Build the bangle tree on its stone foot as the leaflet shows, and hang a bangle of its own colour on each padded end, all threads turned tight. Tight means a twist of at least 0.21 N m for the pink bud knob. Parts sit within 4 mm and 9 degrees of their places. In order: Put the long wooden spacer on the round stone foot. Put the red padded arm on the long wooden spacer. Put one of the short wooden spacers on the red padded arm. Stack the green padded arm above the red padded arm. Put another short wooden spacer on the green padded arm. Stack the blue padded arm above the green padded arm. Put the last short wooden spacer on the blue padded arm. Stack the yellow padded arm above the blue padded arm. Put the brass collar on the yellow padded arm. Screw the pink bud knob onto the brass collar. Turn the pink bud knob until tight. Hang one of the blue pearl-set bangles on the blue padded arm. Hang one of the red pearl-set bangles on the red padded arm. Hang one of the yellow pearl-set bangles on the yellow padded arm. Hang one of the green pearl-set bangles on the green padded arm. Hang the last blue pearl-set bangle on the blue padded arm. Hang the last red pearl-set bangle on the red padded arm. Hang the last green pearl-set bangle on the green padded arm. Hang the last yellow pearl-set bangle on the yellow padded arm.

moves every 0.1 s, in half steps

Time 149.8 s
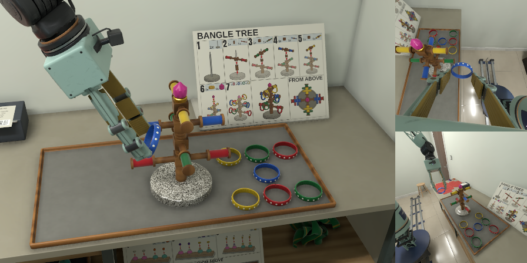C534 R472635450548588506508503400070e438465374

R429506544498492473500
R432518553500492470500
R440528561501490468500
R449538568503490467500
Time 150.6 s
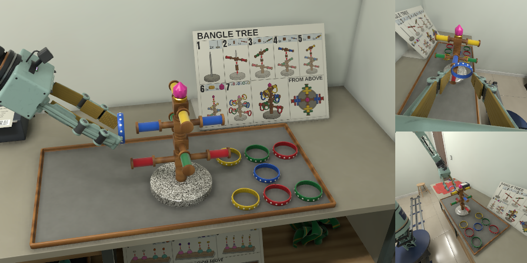C534 R453651477577562512516499401070e407493411

R505544547505494496500
R506526528504496499500
R505512513
R504506505
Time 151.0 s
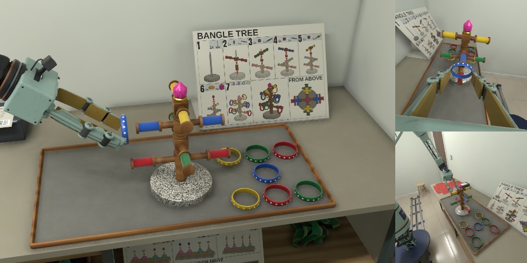C534 R454656483578561514518500402070e405500418

hold
hold
hold
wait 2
R509500501
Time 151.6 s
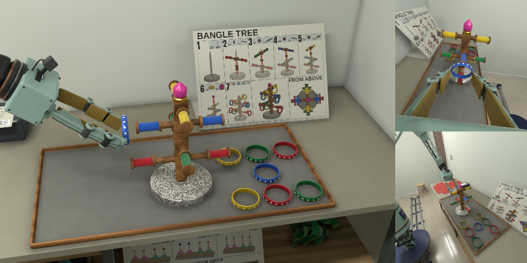C534 R454656483578561515518500402070e405500418

R520502503
R536504506
R548506508
R550508509
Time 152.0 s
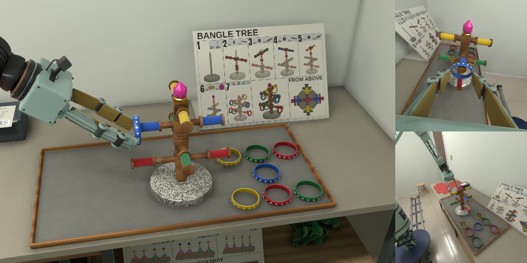C534 R461657484578561514518500402070e410500420

R543512507
R527514503
R511514502500498500500
R503508501
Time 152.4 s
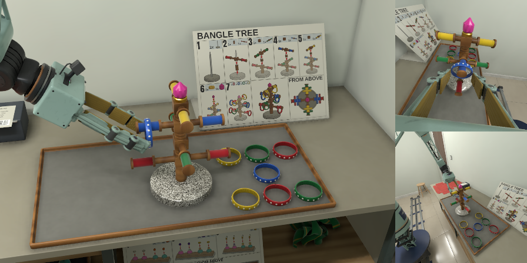C534 R467660485578561515519500402070e414502422

R503504501500500500516
hold
hold
hold
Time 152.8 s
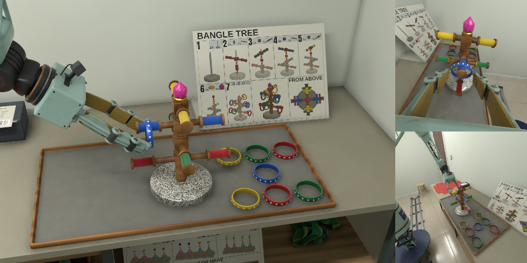C534 R468660485578561515518500402081e414502423

hold
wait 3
R490492497
R479482495
R466466494
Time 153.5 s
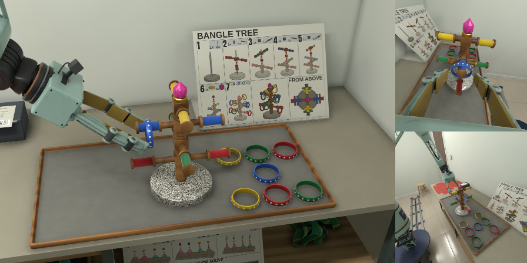C534 R466658485578561515519500402087e413501421

R464452494
R478430500
R503412503500502500496
R534406504501504502500
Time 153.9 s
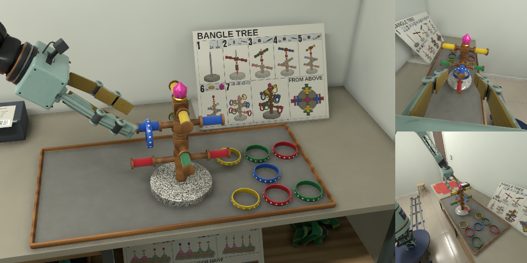C534 R461644484577561515519500402086e412492412

R555410505504504505500
R577420505509508507500
R590434507514512510500
R602452509514512510500
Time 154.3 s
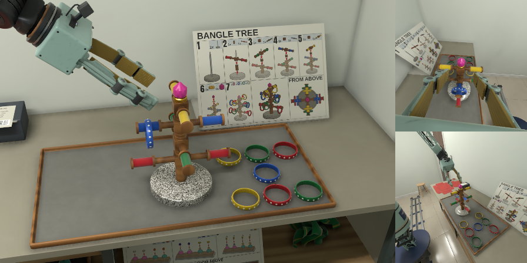C534 R476627486574565514513507401082e426481400

R606466509512512510500
R609484511510512509500
R610502514510512509500
R608520519507510508500
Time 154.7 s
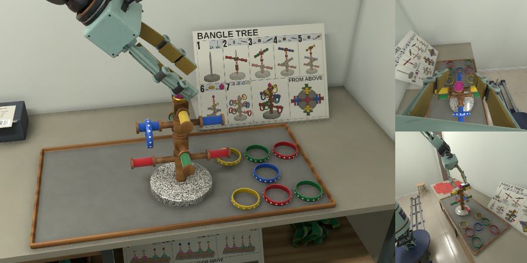C534 R499623488569571512502515401083e441478396

R605530523505508507500
R600544527502506506500
R596552533500506504500
R591562537497504503500
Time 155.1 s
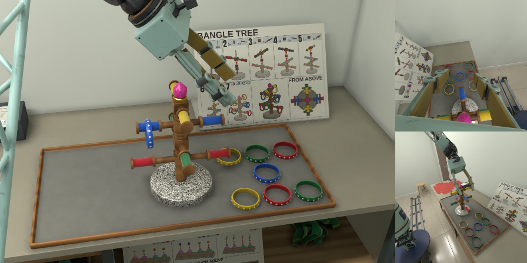C534 R521631494566575508495515401083e454484405

R583568539497502503500
R577572541496502501500
R573574545494500502500
R568580549493500503500
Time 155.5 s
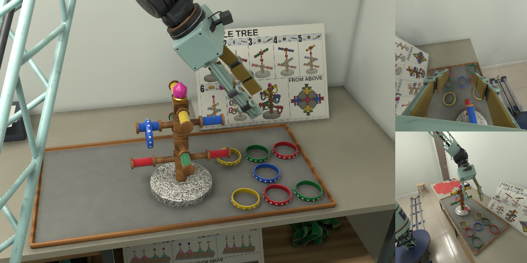C534 R537646503563578502491510401083e466497418

R566582550492498501500
R558586553492496501500
R555586554492496501500
R551586558496496500500
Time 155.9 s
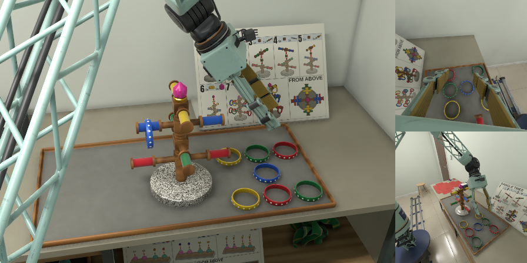C534 R551663514560580496491501400082e476516433

R548588559497496499500
R539580554
R533568548
R522548535
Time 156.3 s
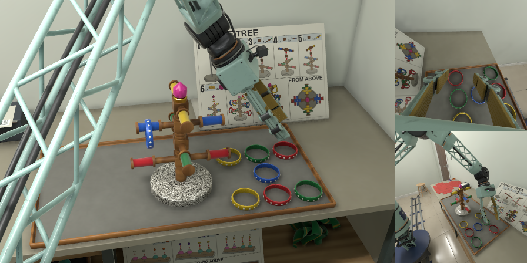C534 R559677524560580493491498400083e483536443

R510532522503496497500
R502514512
R500508504
hold
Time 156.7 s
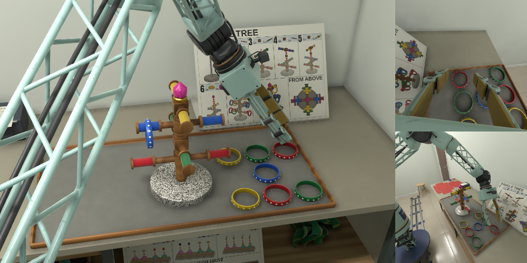C534 R562683528561579495492499400083e484540446

R498502501
hold
hold
hold
R502508499
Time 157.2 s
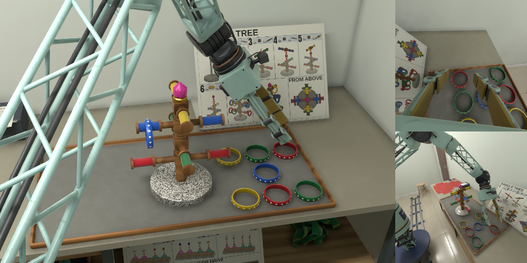C534 R561683528561579496493500400082e483540446

R504516500
R511534500
R515544501
R516550498
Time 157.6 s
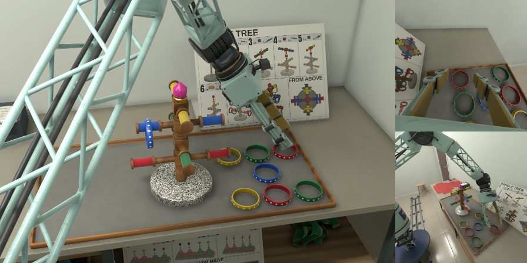C534 R563689528561579495493500400083e485544447

R515546499
R510532498
R506522500
hold
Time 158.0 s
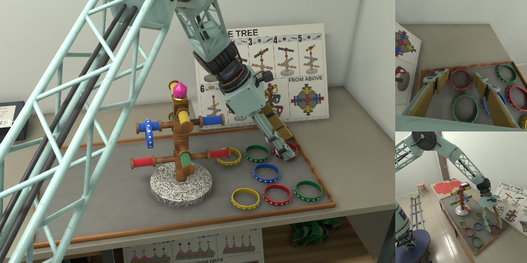C534 R566697528561579495492500400083e487550449

hold
hold
R500500500500500500479
hold
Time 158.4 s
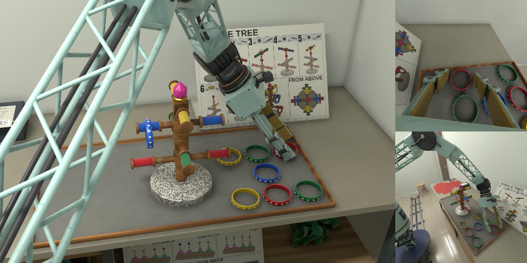C534 R566697528561579496493500400082e487550449

R502502499
hold
hold
hold
hold
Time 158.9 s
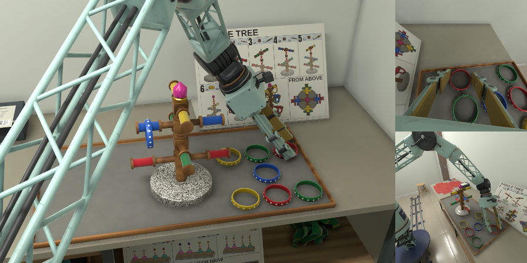C534 R566697528561579495493500400071e487550449

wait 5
R500488500
R500476500
R497462497500500506500
R495462493499500513500
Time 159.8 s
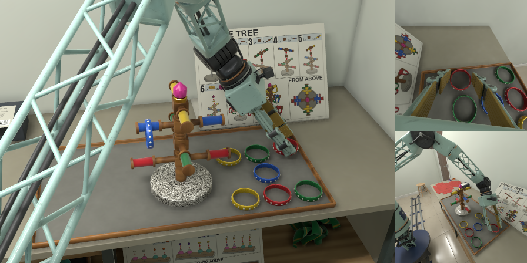C534 R566693528561579496493500400071e487546448

R493464486498498522500
R487470483497498531500
R484476480498498539500
R482482481496496542500
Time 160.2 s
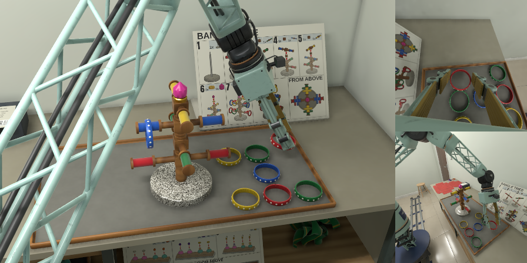C534 R563686524545589495495497400071e492538441

R481486477497496544500
R478490476497496544500
R476492477497496544500
R474494478497496544500
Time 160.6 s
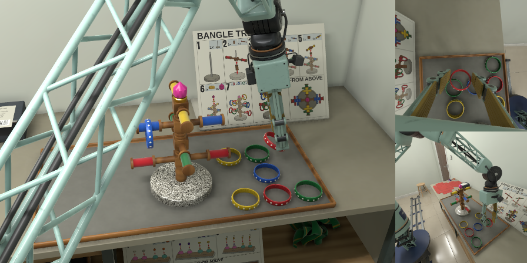C534 R559683519518598494500494400071e501535436

R474496476497496544500
R474498476497496544500
R474500476497496544500
R474500476497496544500
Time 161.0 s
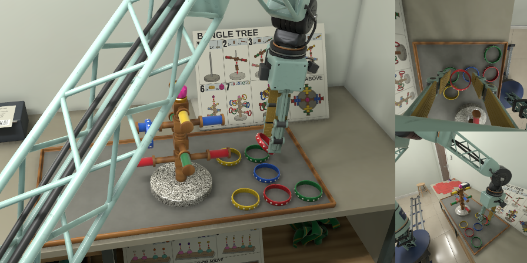C534 R554682515494599492505492400071e512538433

R472502476499496543500
R472502476499496543500
R472502476498494546500
R474504476498494546500
